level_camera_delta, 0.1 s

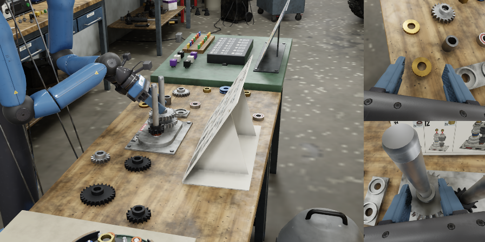R -83 633 1472, 73 68 -1, -1 0 -100, 48. L -177 669 1689, 46 68 57, 78 0 -63, 66. Base. Camera 734, -1 43 91, 100 2 0

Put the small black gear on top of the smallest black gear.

R483486498501501502506 L500500500 B500500500
